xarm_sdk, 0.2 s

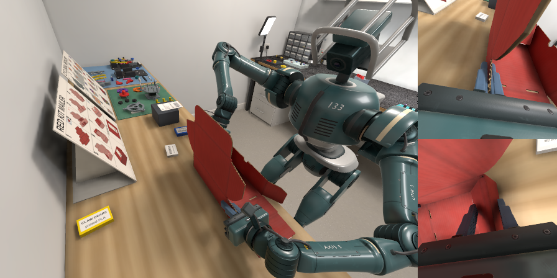R 501 -126 52, 46 20 -86, -2 -97 -23, 39. L 555 84 41, -1 -94 -33, -100 1 2, 2. Base. Camera 798 346 535, -43 -68 -59, -86 50 5
right.set_servo_cartesian([501.0, -126.2, 51.9, -164.8, -26.4, -8.1])
right.set_gripper_position(301)
left.set_servo_cartesian([555.5, 84.2, 40.9, 177.3, -70.9, -88.0])
left.set_gripper_position(19)
base.move(0.0, 0.0, 0.0)

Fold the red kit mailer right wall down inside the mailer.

right.set_servo_cartesian([501.7, -121.7, 30.1, -175.2, -26.9, -3.4])
right.set_gripper_position(325)
left.set_servo_cartesian([554.9, 82.0, 38.1, 177.7, -69.3, -88.7])
left.set_gripper_position(0)
base.move(0.1, 0.0, 0.0)
